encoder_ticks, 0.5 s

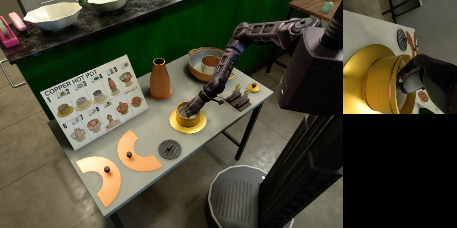R joints 56 46 -111 102 -10 -30 42, 444 -115 807, 47 -17 -87, 35 94 0, 3, tips 13 28 104, 13 49 105, 5 38 53, -9 36 47, -19 35 43. Torso joints 761. Base. Camera 328 667 1694, 17 -64 -75, -97 -26 0
2686,2572,790,3207,1931,1709,2520,3,13,28,104,13,49,105,5,38,53,-9,36,47,-19,35,43,761,0,0,2048

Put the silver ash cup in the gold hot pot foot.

2675,2567,797,3195,1922,1713,2524,7,13,25,104,13,53,105,5,38,53,-9,36,47,-18,35,43,761,0,0,2048
